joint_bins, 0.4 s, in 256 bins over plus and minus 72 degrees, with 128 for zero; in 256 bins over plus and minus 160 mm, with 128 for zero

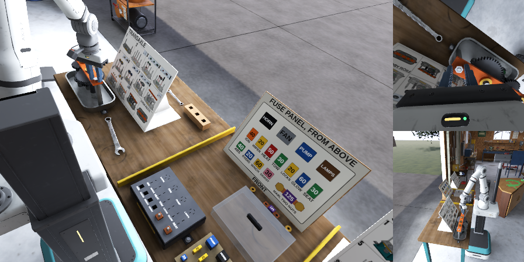R joints 46 11 135 0 34 6, 306 -251 166, 1 -1 -100, 79 62 0, 26. Torso joints 578. Base. Camera -583 -52 774, 52 -47 -71, -56 -82 13

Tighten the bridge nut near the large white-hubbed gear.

128 128 128 128 128 46 61 128 128 128 128
